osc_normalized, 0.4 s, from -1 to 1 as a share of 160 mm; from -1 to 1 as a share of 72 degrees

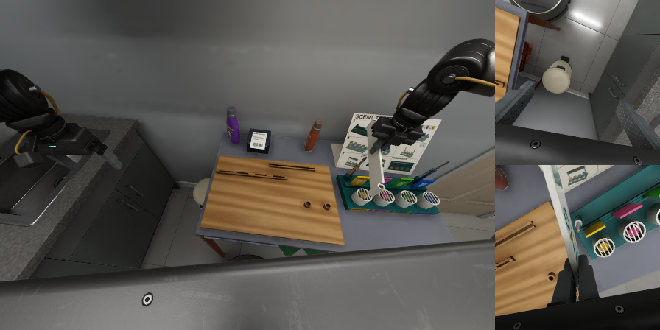R 464 -486 262, 0 1 -100, -42 -91 -1, 5. L 414 395 337, 0 0 -100, 4 100 0, 110. Base. Camera 122 -6 712, 57 -4 -82, -8 -100 0

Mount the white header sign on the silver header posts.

[-0.080, -0.467, 0.066, 0.000, -0.003, -0.464, 1.00, 0.000, 0.000, 0.000, 0.000, 0.000, 0.000, -1.00, 0.000, 0.000, 0.000]
